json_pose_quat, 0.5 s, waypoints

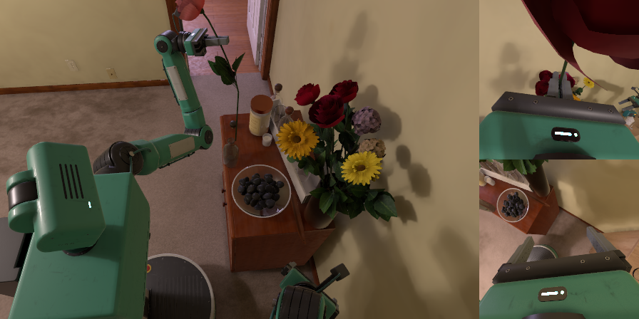R 567 -123 1272, 38 33 -86, 65 -76 0, 110. L 416 606 1449, 93 -29 20, -33 -93 17, 4. Camera 360 -238 2021, 8 55 -83, 99 -11 2
{"right": {"position": [0.567, -0.123, 1.272], "rotation": [0.090, -0.906, -0.333, -0.245], "gripper": 0.110}, "left": {"position": [0.416, 0.606, 1.449], "rotation": [0.184, 0.630, -0.039, 0.754], "gripper": 0.004}}

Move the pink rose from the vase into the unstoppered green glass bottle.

{"right": {"position": [0.567, -0.124, 1.271]}, "left": {"position": [0.389, 0.661, 1.413], "rotation": [0.191, 0.622, -0.045, 0.758], "gripper": 0.006}}
